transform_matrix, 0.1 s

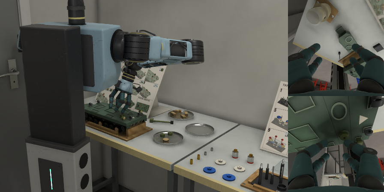R 290 -29 898, -36 23 -90, -54 -84 0, 33, tips 18 -25 131, 19 25 131, -19 24 131, -19 -24 131. L 493 299 910, -22 -9 -97, 38 -93 0, 70, tips 19 43 131, 19 -43 131, -19 -43 131, -19 42 131. Base. Camera -1081 -774 1449, 87 39 -30, 41 -91 0
right matrix: 0.760 -0.538 -0.364 0.290 -0.488 -0.843 0.227 -0.029 -0.429 0.005 -0.903 0.898; gripper: 0.033; thumb: 0.018 -0.025 0.131; index: 0.019 0.025 0.131; middle: -0.019 0.024 0.131; ring: -0.019 -0.024 0.131
left matrix: 0.898 0.379 -0.225 0.493 0.368 -0.925 -0.088 0.299 -0.242 -0.004 -0.970 0.910; gripper: 0.070; thumb: 0.019 0.043 0.131; index: 0.019 -0.043 0.131; middle: -0.019 -0.043 0.131; ring: -0.019 0.042 0.131
base: 0.000 0.000 0.000

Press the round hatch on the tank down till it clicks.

right matrix: 0.760 -0.540 -0.361 0.292 -0.488 -0.842 0.231 -0.025 -0.429 0.001 -0.904 0.890; gripper: 0.034; middle: -0.019 0.025 0.131; ring: -0.019 -0.024 0.130
left matrix: 0.898 0.379 -0.225 0.493 0.369 -0.925 -0.088 0.299 -0.242 -0.004 -0.970 0.910; ring: -0.019 0.043 0.131
